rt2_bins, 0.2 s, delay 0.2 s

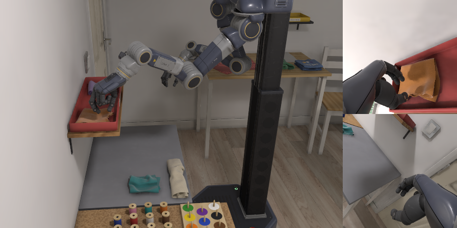R 345 -243 203, 19 8 -98, 89 41 20, 39, tips 15 20 124, 24 74 125, 6 74 125, -10 41 66, -22 39 59. L 647 445 391, 12 4 -99, -94 -33 -12, 26, tips 15 -26 124, 24 -67 125, 6 -67 125, -10 -40 66, -22 -40 60. Base. Camera 515 1616 942, -8 -89 -44, -100 9 0

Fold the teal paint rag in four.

0 128 128 128 128 128 128 150 128 128 128 128 128 128 128 128 128 128 128 128 128 128 128 121 124 136 128 123 122 179 128 128 128 128 126 128 128 126 128 128 128 128 128 128 128 128 128 128
